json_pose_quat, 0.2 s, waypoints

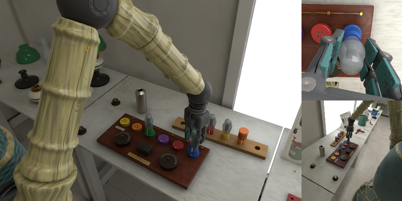R 619 -416 128, 0 0 -100, -35 -94 0, 37. Camera -33 -620 852, 67 41 -62, 48 -87 -5
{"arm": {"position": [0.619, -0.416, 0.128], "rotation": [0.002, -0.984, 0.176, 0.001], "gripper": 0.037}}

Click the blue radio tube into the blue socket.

{"arm": {"position": [0.619, -0.416, 0.123], "gripper": 0.025}}
